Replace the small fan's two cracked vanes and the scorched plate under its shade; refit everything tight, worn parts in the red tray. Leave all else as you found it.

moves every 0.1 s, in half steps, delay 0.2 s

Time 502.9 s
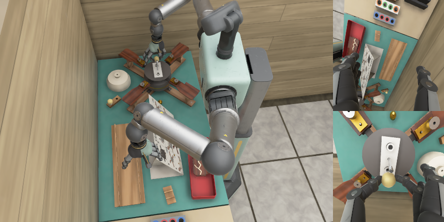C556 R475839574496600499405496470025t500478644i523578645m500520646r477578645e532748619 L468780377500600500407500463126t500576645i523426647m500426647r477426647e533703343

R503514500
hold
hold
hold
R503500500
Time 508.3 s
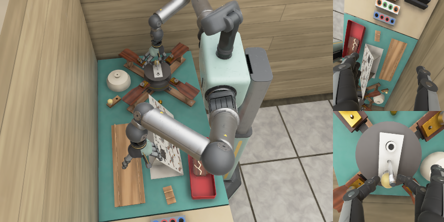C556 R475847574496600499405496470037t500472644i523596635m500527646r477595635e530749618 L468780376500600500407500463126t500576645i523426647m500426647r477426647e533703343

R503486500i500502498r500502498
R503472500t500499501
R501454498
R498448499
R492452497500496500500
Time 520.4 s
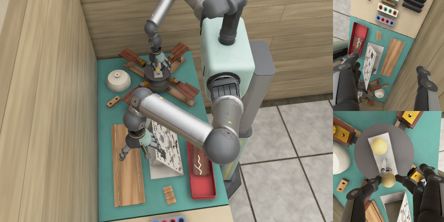C556 R478843557503600500600497495026t500477645i523577645m500521646r477577646e508732610 L468761377500600500407500463126t500576645i523426647m500426647r477426647e533684343

hold
R502500501
R502504501
R502506501
R503506500
R503506500
R503504500
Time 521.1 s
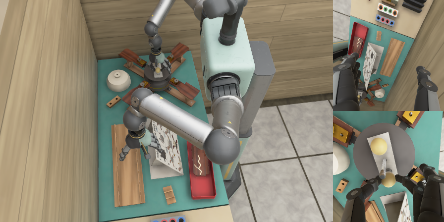C556 R478845557503600500600497495026t500477645i523577645m500521646r477577646e508733610 L468761377500600500407500463126t500576645i523426647m500426647r477426647e533684343

R503504500
R502504501
R502504501
hold
hold
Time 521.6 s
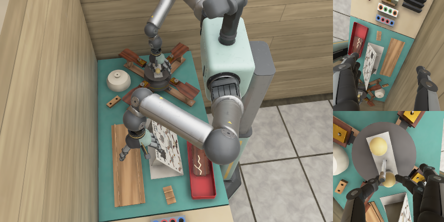C556 R478846557503600500600497495026t500477645i523577645m500521646r477577646e507733610 L468761377500600500407500463126t500576645i523426647m500426647r477426647e533684343

Rt500515495i500501500m500477491r500501499
R501504498t500511497m500483494r500500499
R501508498
R503510500t500512496m500481493
R503514500498500499500t500515495m500477491r500501500
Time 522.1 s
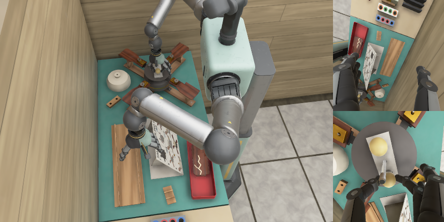C556 R478847557503600500600497495026t500477645i523578645m500521646r477577645e507733610 L468761377500600500407500463126t500576645i523426647m500426647r477426647e533684343

R503518500t500518493m500472488
R503520500t500521491m500467484
R504522498t500525489m500461480e494516495
R506526499t500527487m500457476e495522494
R506528499t500527487
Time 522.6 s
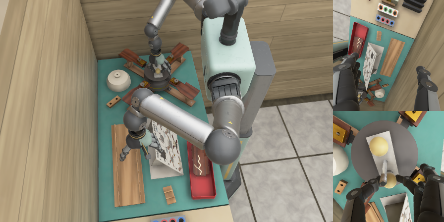C556 R477848557503600499600497495025t500479643i523578645m500522645r477578645e507734610 L469761376500600500407500463126t500576645i523426647m500426647r477426647e533683343

R506530499
R502500501500500500500
R502498501
hold
hold
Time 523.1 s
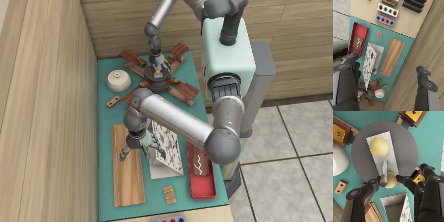C556 R477848557503600499600497495024t500480643i523578645m500522645r477578645e508735610 L468761376500600500407500463126t500576645i523426647m500426647r477426647e533684343

hold
hold
R500500500t500525489m500459479
R500496500t500522492m500463483
Rt500519493m500466486
Rt500518494m500469487
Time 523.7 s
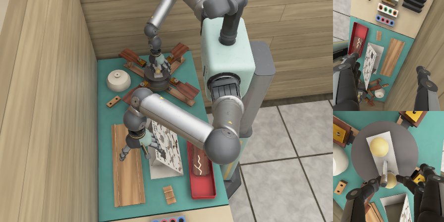C556 R477848557503600500600497495025t500480643i523578645m500522645r477578645e508735610 L468761376500600500407500463126t500576645i523426647m500426647r477426647e533684343

Rt500517494m500470488
Rt500516494m500471488 L503500500
Rt500512496m500478493
Rt500504499m500492498
Rt500499500m500499500
Rm500500499
Rt500499500m500500499
Rt500499500
Rt500497500m500501500
Rm500501500
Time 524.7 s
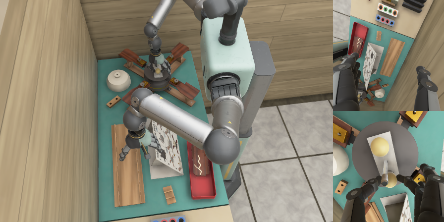C556 R477847557503600500600497495031t500477644i523578645m500526646r477578645e508735610 L468761377500600500407500463126t500576645i523426647m500426647r477426647e533684343

Rm500501500
Rm500501500
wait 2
R503490500t500498500i500511494m500499500r500511494
R503480500t500497500i500517491m500500501r500514492
R503464500t500497501r500514492
R501450498i500512491r500512492
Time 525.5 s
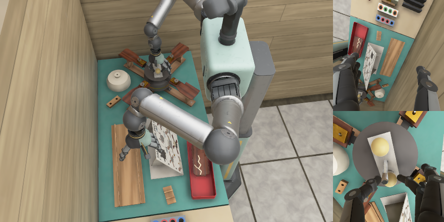C556 R477845557503600500600497495035t500474644i523587641m500527646r477586641e508734610 L468761377500600500407500463126t500576645i523426647m500426647r477426647e533684343

R496450499t500498501i500509493r500510493
R488462499500502500500t500498500i500507494m500501500r500508494
R469478495500506500500t500495500i500505496m500505500r500506495
R444490492500508500500t500492500m500508500
R420498492501512498500i500503497e437488467
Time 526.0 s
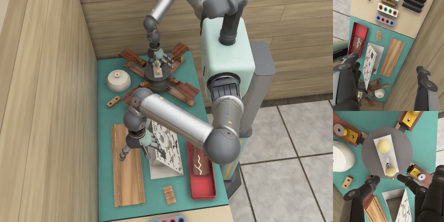C556 R474835557503600499600497493041t500470645i523600631m500529647r477601631e509731611 L469761377500600500407500463126t500576645i523426647m500426647r477426647e533684343

R403504494501514498500i500502498
R392512499502516501500i500502498
R390526505502518501500
R391540515500518503500i500503497
R389552524500518503500
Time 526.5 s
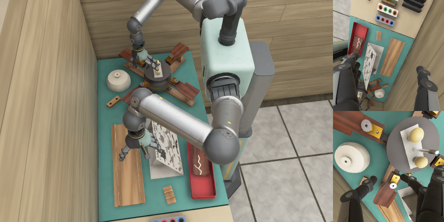C556 R447838556504600500598496480053t500464645i523601631m500535647r477603629e492731600 L468761376500600500407500463126t500576645i523426647m500426647r477426647e533684343

R395562533500516503500e439530434
R397566537502516501500e440540422
R412558537502514501500e447548423
R428548535500512503500e455546428
R451530527500508503500
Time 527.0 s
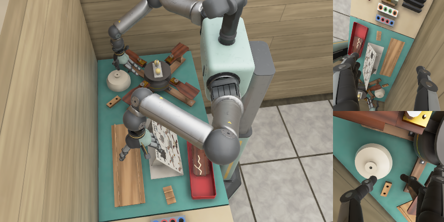C556 R419854563504600499594496465054t500464645i523601631m500535647r477603629e476741582 L468761376500600500407500463126t500576645i523426647m500426647r477426647e533684342

R473516517500504503500
R490506510
hold
hold
hold
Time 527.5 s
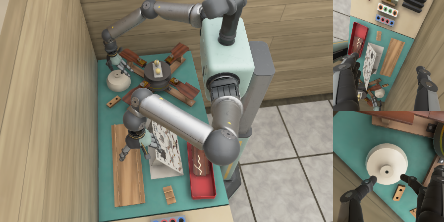C556 R411859567503600499592497462054t500464645i523601631m500535647r477603629e472746574 L468761376500600500407500463126t500576645i523426647m500426647r477426647e534684342

R498514499
R496530499500502500500
R498538499
R500536500t500502500i500502498m500498500
R504528501t500505500m500494500
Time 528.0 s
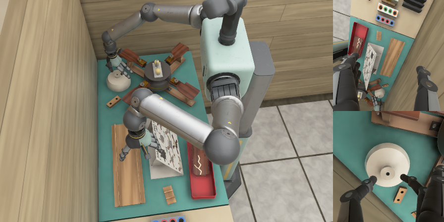C556 R410865567503600499592497461054t500464645i523601631m500535647r477603629e471750569 L468761376500600500407500463126t500576645i523426647m500426647r477426647e533684342

R504516501t500509500m500491500
R503508502t500511500m500489500
Rt500503499m500495499
R503498500t500510498i500500499m500485496r500496503
Rt500516495i500498502m500475491r500494505
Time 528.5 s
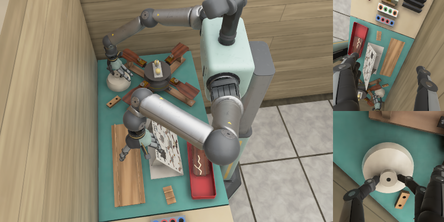C556 R411870567503600499592497461036t500472645i523600632m500526647r477603629e471754566 L468761376500600500407500463126t500576645i523426647m500426647r477426647e534684342

Rt500521492i500495504m500469487r500494505
Ri500495504m500471487r500494505
Rt500522492i500494504m500469487r500494505
R504492501i500495503r500493505
R504488501i500496503r500493504
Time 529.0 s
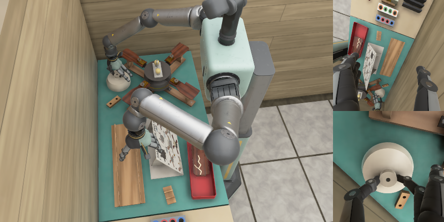C556 R410870567503600499592497461032t500474644i523594636m500523646r477595635e471754566 L468761376500600500407500463126t500576645i523426647m500426647r477426647e533684342

R503482500i500494504r500493504
R503474500r500493504
R504458501i500498501r500493504
R504442501i500499500r500493504
R504424501
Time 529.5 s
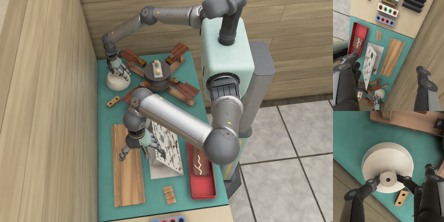C556 R410866567503600499592497461032t500474644i523586642m500523646r477585642e471752569 L468761376500600500407500463126t500576645i523426647m500426647r477426647e534684342

R504416501i500497501r500496502
R506408499i500496502
R511408498i500495502
R526408499501498498500i500495502
R546408498501496498500
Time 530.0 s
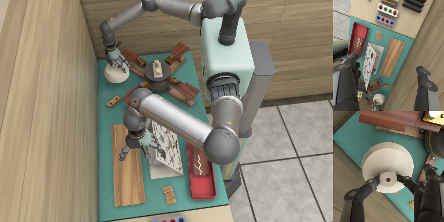C556 R411845567502600499592497461032t500474644i523583643m500523646r477578645e474738579 L468761377500600500407500463126t500576645i523426647m500426647r477426647e534684342

R573410498498494499500
R594408499498494499500e564440568
R612414499500492500500e574440565
R621420496500492500500e580448560
R624438496500492497500e580466553
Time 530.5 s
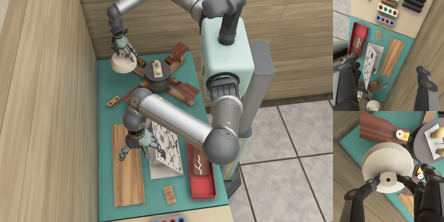C556 R431818567502600500594498466032t500474644i523579644m500523646r477578645e491720599 L468761377500600500407500463126t500576645i523426647m500426647r477426647e534684342

R620454495498490496500e580490550
R621476496500490497500e579508544
R616490497500492497500
R604502496500492497500
R584506496498494499500
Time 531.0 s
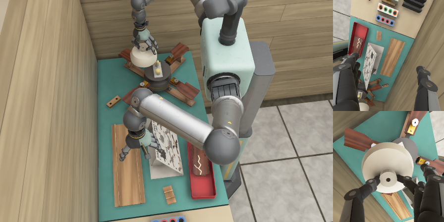C556 R463808566503600500597498474032t500474644i523579644m500523646r477578645e514718613 L468761377500600500407500463126t500576645i523426647m500426647r477426647e533684343

R557508496498496499500
R536506498
R517502497
hold
hold
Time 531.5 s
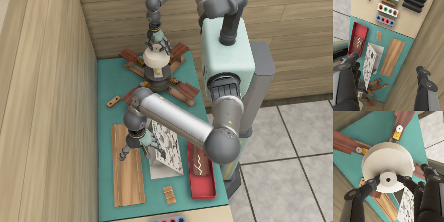C556 R477810566503600499597497477031t500474644i523579644m500523646r477578645e524723617 L468761377500600500407500463126t500576645i523426647m500426647r477426647e533684343

hold
R503512500
R502528497
R502536497503498500500
R501538496
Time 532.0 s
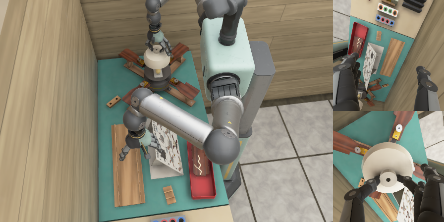C556 R477813565503600499597497477031t500474644i523579644m500523646r477578645e523724616 L468761377500600500407500463126t500576645i523426647m500426647r477426647e533684343

R502536497500500500500
R503536500e491504499
R503530500e490500497
R503522500e491498499
R503518500
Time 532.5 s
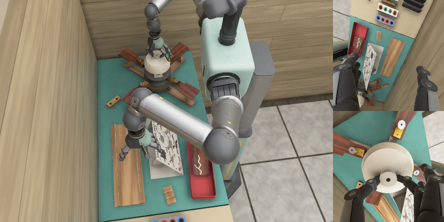C556 R476822565504600500597497478031t500474644i523579644m500523646r477578645e520725615 L468761377500600500407500463126t500576645i523426647m500426647r477426647e533684343

R503514500
R501506498
R503500500
hold
hold
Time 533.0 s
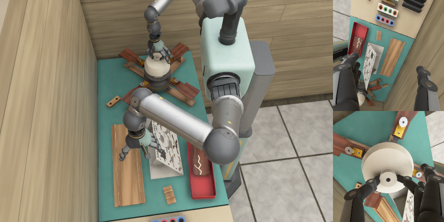C556 R476827565503600500597497478031t500474644i523579644m500523646r477578645e518725615 L468761377500600500407500463126t500576645i523426647m500426647r477426647e533684342

R503498500
R501502498
R501506498
R503508500
R502508501
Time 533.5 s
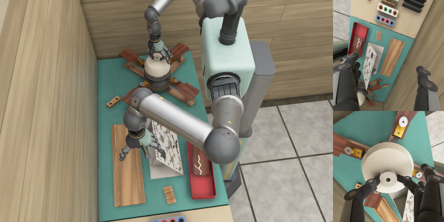C556 R477828565503600500597497478031t500474644i523579644m500523646r477578645e518726615 L468761377500600500407500463126t500576645i523426647m500426647r477426647e533684342

R502508501
R503498500
hold
hold
hold
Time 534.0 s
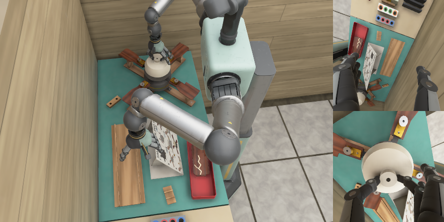C556 R477829565503600500597497478031t500474644i523579644m500524646r477578645e518726615 L468761376500600500407500463126t500576645i523426647m500426647r477426647e533684342

hold
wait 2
R502504501
R502508501
R503498500
hold
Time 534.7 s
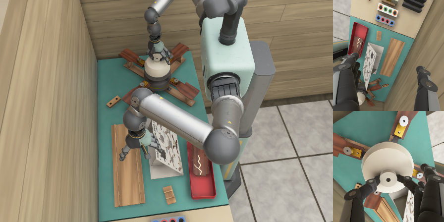C556 R476829565503600500597497478031t500474644i523579644m500524646r477578645e518726615 L468761376500600500407500463126t500576645i523426647m500426647r477426647e533683342

hold
hold
hold
R503498500
hold
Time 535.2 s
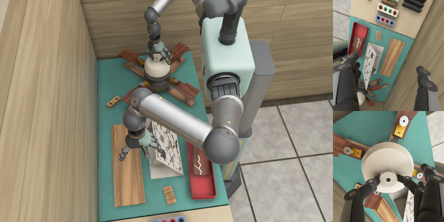C556 R476829565503600500597497478031t500474644i523579644m500524646r477578645e518726615 L468761377500600500407500463126t500576645i523426647m500426647r477426647e533683342

R501498498
R502498497
R504498498
hold
hold
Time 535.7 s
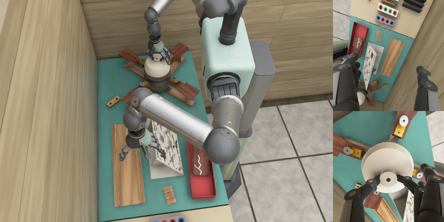C556 R477829565503600500597497478031t500474644i523579644m500523646r477578645e518726615 L468761377500600500407500463126t500576645i523426647m500426647r477426647e533683342

hold
R503500500
R503506500
R503510500
R503498500
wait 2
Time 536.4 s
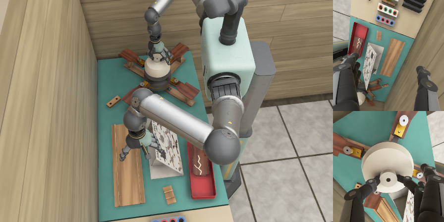C556 R477829564503600500597497478031t500474644i523579644m500524646r477578645e518726615 L469761376500600501407500463126t500576645i523426647m500426647r477426647e533684342

hold
hold
hold
R504498501
R505498504
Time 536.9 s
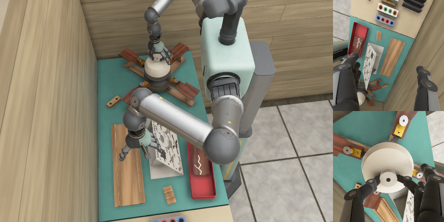C556 R477829565503600500597497478031t500474644i523579644m500524646r477578645e518726615 L468761377500600500407500463126t500576645i523426647m500426647r477426647e533684342

hold
R502498504
hold
hold
hold
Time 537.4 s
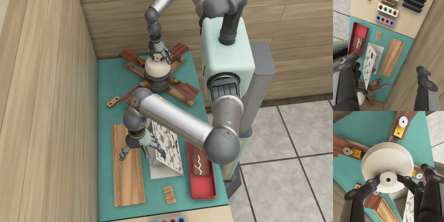C556 R477829565503600500597497478031t500474644i523579644m500524646r477578645e519726615 L468761377500600500407500463126t500576645i523426647m500426647r477426647e533683342

hold
R501498498
hold
R501498498
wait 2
R503498500
R503502500
R503508500
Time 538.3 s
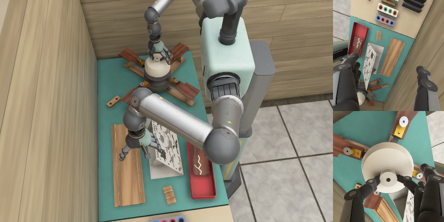C556 R477829565503600500597497478031t500474644i523579644m500524646r477578645e518726615 L468761377500600500407500463126t500576645i523426647m500426647r477426647e533683342

R504510498
R504510498
R504510498
R504508498
R504508498
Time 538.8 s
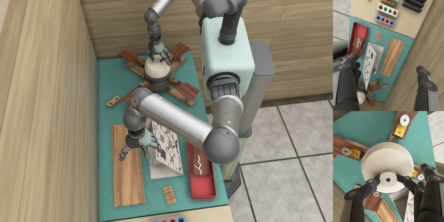C556 R477832565503600500597497478031t500474644i523579644m500523646r477578645e517727615 L468761377500600500407500463126t500576645i523426647m500426647r477426647e533684342

R504508498
R504506498e500512500 Le496498502
R504504498e502512501
R504504498e496504499
R504504498
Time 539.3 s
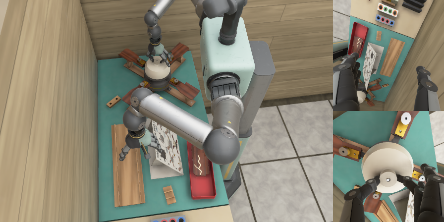C556 R477834565503600500597497478031t500474644i523579644m500523646r477578645e517728614 L468761377500600500407500463126t500576645i523426647m500426647r477426647e533683342

R504502498
R504502498
R504502498
R504502498
R504504498
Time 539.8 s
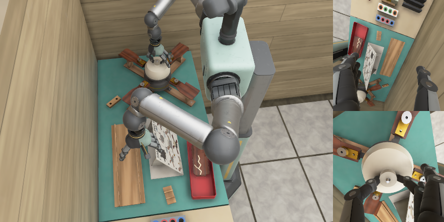C556 R477836565503600500597497478031t500474644i523579644m500523646r477578645e517729614 L468761377500600500407500463126t500576645i523426647m500426647r477426647e533683342

R503498500
hold
hold
hold
hold
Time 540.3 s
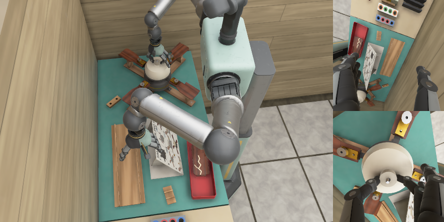C556 R477836565503600500597497478031t500474644i523579644m500523646r477578645e517729614 L468761377500600500407500463126t500576645i523426647m500426647r477426647e533683342

hold
Rt500518494m500473489
R502498497t500508498m500488497
Rt500499500m500500501
Rm500501500
hold
R503498500t500500499m500501499
Rt500499500m500502500
Rt500494500i500506497m500507500r500506497
Rt500490500i500515492m500509500r500514492
Ri500517490r500518489
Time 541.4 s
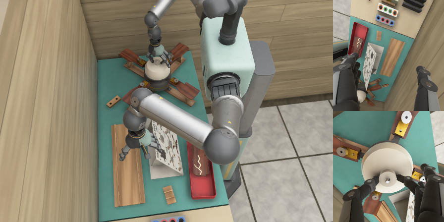C556 R477835565503600500597497478037t500471644i523579644m500526646r477578645e517729614 L468761377500600500407500463126t500576645i523426647m500426647r477426647e533683342

Rt500496500i500515490
Ri500510492m500502500r500511492
Ri500507494r500507494
Rr500505496
Rr500503497
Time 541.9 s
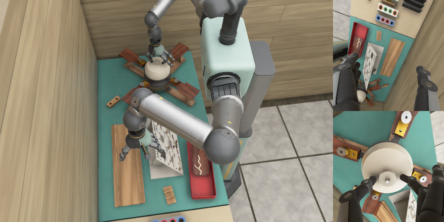C556 R477835565503600500597497478054t500463644i523598633m500534646r477597634e517729614 L468761377500600500407500463126t500576645i523426647m500426647r477426647e533683342

hold
hold
R503490500r500503497
R503478500
R503464500r500504496
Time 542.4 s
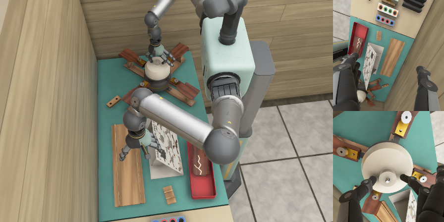C556 R477835565503600500597497478054t500463644i523602629m500535646r477600632e517729614 L468761377500600500407500463126t500576645i523426647m500426647r477426647e533683342

R502454497500504500500t500501500i500501500m500498500r500503498
R504458488500516500500t500505500m500495500
R505468479500530500500
R505482466500548500500m500495500
R505494455500562500500t500504500m500495500
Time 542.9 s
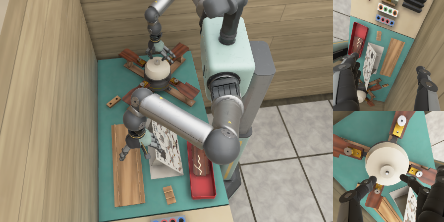C556 R477826564503600500596497473051t500464645i523603629m500533647r477601630e519727615 L468761377500600500407500463126t500576645i523426647m500426647r477426647e533683342

R506500447499572502500t500504500e460494484 Le497500500
R506500443499578502500t500504500e457490481
R506500443499580502500t500502500m500497499
R509502443499580502500t500507499i500497503m500488497r500496503
R508514444499580502500t500502500i500499500m500500501r500501500
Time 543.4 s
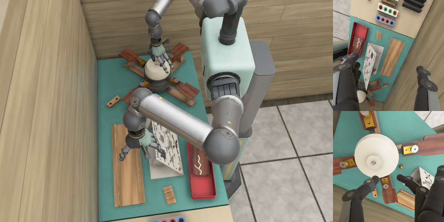C556 R478824550502600497559497419039t500470645i523603629m500526647r477602629e508726611 L468761377500600500407500463126t500576645i523426647m500426647r477426647e533684342

R508530441497582500500t500504499i500499501m500496499r500500501
R508552441497582500500t500499501i500501499m500506502r500502498
R508570444499580502500i500504497m500504501e435536450
R506582450499574502500i500503497m500504501r500501499
R504586456499564502500r500504496
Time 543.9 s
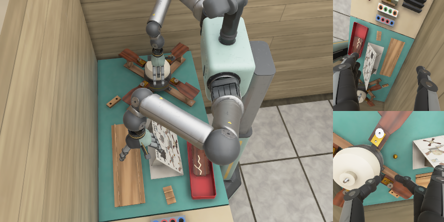C556 R480831536500600496496496400030t500474644i523600631m500522646r477602629e497730604 L468761376500600500407500463126t500576645i523426647m500426647r477426647e533684342

R506590467499546502500r500504496
R506590482499528502500
R505590494499514502500r500502498e494554478
R503586500e497546480
R502578501
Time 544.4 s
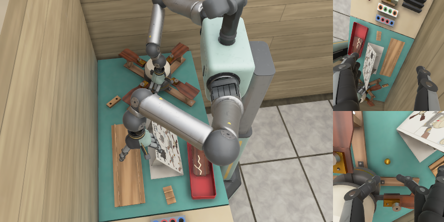C556 R481855525498600497447496415036t500472645i523603629m500526647r477600632e485745592 L468761376500600500407500463126t500576645i523426647m500426647r477426647e533684342

R502564501
R502542501
R502526501
R502510501
R503502500
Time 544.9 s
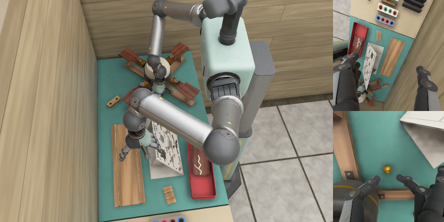C556 R481875525497600497446496416036t500472645i523603629m500526647r477599632e485756587 L468761376500600500407500463126t500576645i523426647m500426647r477426647e533684342

hold
hold
R502510501
R504522501
R506526499
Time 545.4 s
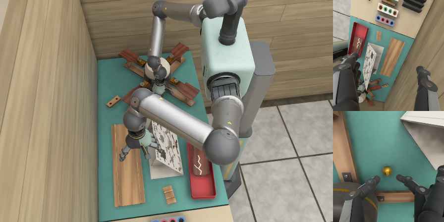C556 R481877525497600496446495416036t500472645i523603629m500526647r477599632e485757587 L468761376500600500407500463126t500576645i523426647m500426647r477426647e533684342

R503524500
R502524501
R503522500e495508489
R503516500
R502512501
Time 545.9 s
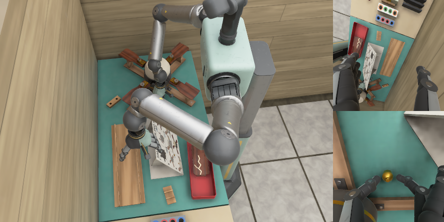C556 R481884525497600497446496416036t500472645i523603629m500526647r477599632e485761584 L468761376500600500407500463126t500576645i523426647m500426647r477426647e533684342

hold
hold
hold
Rt500504500m500496500
R500498500t500507500m500493500
Rt500510500m500495500
